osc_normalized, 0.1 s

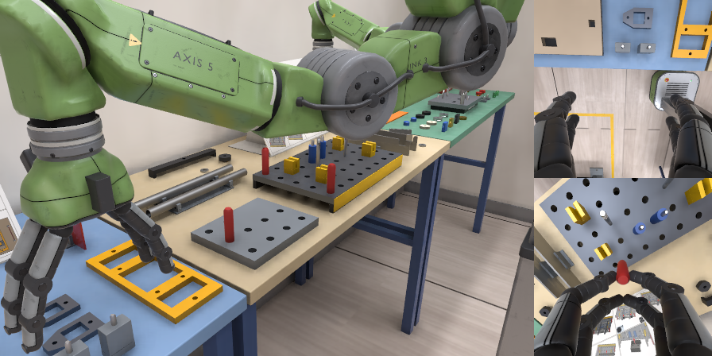R 568 -345 1042, 0 1 -100, 50 87 0, 14, tips 19 -14 146, 18 15 147, -18 6 143, -18 -7 143. L 255 585 1053, 0 0 -100, 0 -100 0, 126, tips 18 74 147, 18 -74 147, -18 -74 147, -18 74 147. Base. Camera -111 759 1322, 58 -72 -38, -78 -63 -1

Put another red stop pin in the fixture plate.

[0.015, -0.135, -0.025, 0.000, 0.000, 0.000, 1.00, 0.000, 0.000, 0.000, 0.000, 0.000, 0.000, 0.000, 0.000, 0.000, 0.000, 0.000, 0.000, 0.000, 0.000, 0.000, 0.000, 0.000, 0.000, -1.00, 0.000, 0.000, 0.000, 0.000, 0.000, 0.000, 0.000, 0.000, 0.000, 0.000, 0.000, 0.000, 0.000, 0.000, 0.000]
